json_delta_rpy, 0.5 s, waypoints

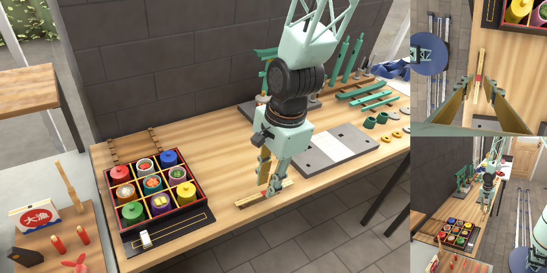R -31 -599 857, 0 0 -100, -1 -100 0, 34. Base. Camera 349 -229 1468, -33 -68 -66, -90 43 1

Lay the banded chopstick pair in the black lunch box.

{"arm": {"position": {"x": 0.2, "y": 0.0, "z": -22.4}}, "base": {"forward": 0.0, "left": 0.1, "turn_left": 0.0}}
